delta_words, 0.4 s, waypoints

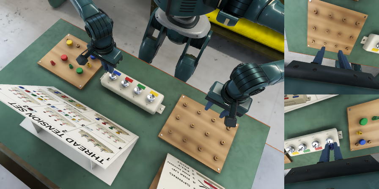R -111 596 398, 0 100 1, -85 -1 52, 14. L 261 577 222, 0 100 1, -85 0 52, 42. Base. Camera 706, 2 90 44, 100 -3 0

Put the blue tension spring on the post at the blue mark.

R right 8 down 1 near 4 tipaway 0 close 7 L right 0 tipaway 0 B500500500
